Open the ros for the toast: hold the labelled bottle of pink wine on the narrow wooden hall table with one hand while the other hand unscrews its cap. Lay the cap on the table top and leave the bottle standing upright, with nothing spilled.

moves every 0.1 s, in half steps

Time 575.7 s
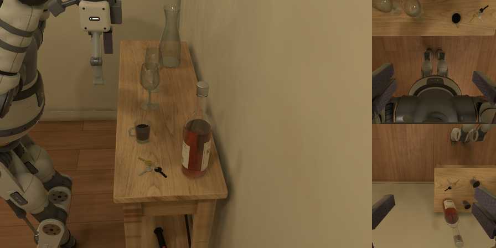C537 R463596421500600500488500599120e418569462 L445596509500600500512500401120e407568556

hold
R500500500500506500500 L505504496500502497500
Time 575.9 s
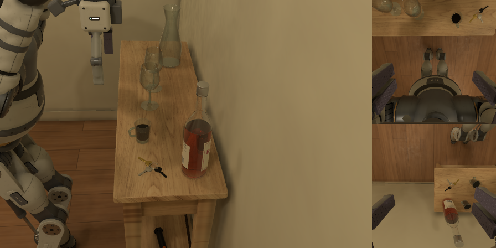C537 R463596421500600500488500599120e418569462 L445596509500600500512500401120e407568556

R500500500500518500500 L511510492498504494500
R500500500500534500500 L523524481498506487500
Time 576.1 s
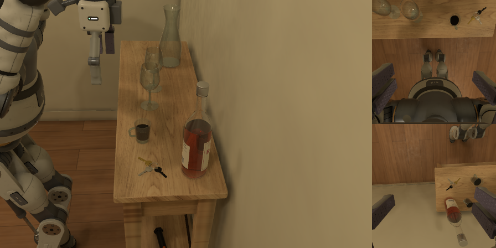C537 R463596421500600500497500600120e419570462 L446597508503600499510499401120e407568556

R500500500500548500500 L537536469498508480497e513508508
R500500500500558500500 L548546461496512474500e531518512
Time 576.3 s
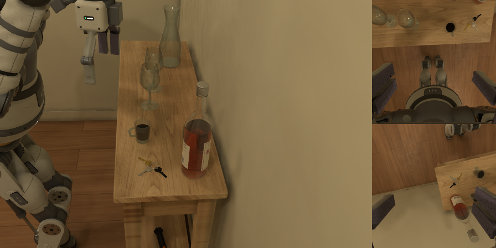C537 R462596421500600500516500599120e420570463 L450602504511599499507498400120e408569557

R500500500500564500500 L555552453492516469496e543526518
R501502502500566500500 L558556451493516466500e550534518
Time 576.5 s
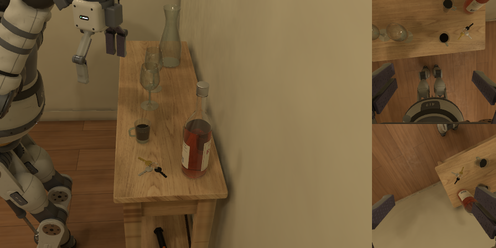C537 R463596421500600500539500592120e421571463 L456608499522597496500495400116e413571558

R500500500500568500500 L560554450492516464500e544530513
R500502500500566500500e503502498 L560556450492516464500e533522508
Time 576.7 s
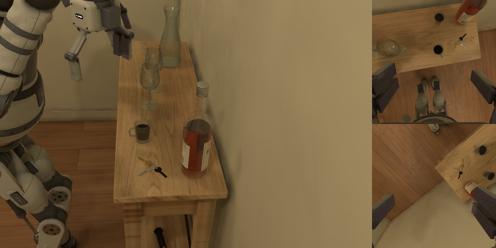C537 R463596421500600500560500580120e423572464 L463613494533594492494493400116e418575559

R500500500500566500500 L559556448492516464500
R500500500500568500500e498498497 L559556448493518466497
